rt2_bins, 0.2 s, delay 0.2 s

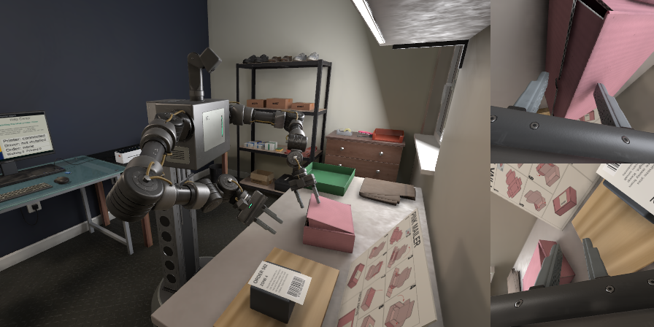R 498 -310 931, 84 5 -54, -38 -66 -65, 30. L 579 19 869, 43 -34 -84, 89 2 45, 65. Base. Camera 641 -1008 1374, -32 90 -31, 94 34 0

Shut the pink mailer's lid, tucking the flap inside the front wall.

0 113 109 127 151 125 109 171 127 128 117 129 133 128 104 128 128 128
